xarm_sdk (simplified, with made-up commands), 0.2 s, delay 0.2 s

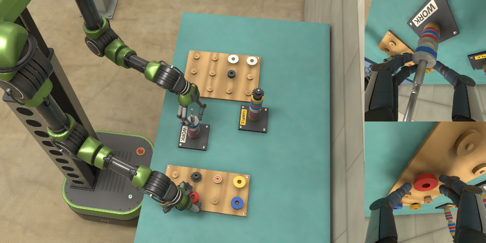R 537 -288 23, 28 41 -87, -70 70 11, 56, tips 0 -37 145, 12 36 147, -12 36 147. L 504 -14 132, 23 -44 -87, 70 70 -16, 32, tips 0 24 144, 12 -31 146, -12 -19 145. Base. Camera 672 -815 1604, -13 47 -87, 99 16 -6
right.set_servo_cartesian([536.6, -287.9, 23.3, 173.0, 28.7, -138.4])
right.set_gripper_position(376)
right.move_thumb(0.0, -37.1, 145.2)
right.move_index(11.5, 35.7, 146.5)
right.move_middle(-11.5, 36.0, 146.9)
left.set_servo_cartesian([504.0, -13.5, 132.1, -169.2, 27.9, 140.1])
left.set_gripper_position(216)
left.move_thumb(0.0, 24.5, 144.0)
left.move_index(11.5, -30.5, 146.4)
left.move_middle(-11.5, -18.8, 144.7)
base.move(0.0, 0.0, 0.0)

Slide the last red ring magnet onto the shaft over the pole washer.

right.set_servo_cartesian([536.7, -287.8, 19.8, 173.2, 29.1, -138.4])
right.set_gripper_position(377)
right.move_thumb(0.0, -37.4, 145.2)
right.move_index(11.5, 36.0, 146.1)
right.move_middle(-11.5, 35.4, 146.4)
left.set_servo_cartesian([503.9, -13.4, 130.6, -169.3, 27.9, 140.1])
left.set_gripper_position(116)
left.move_thumb(0.0, 7.5, 139.0)
left.move_index(11.5, -5.8, 138.6)
left.move_middle(-11.5, -9.9, 141.0)
base.move(0.1, 0.1, 0.0)
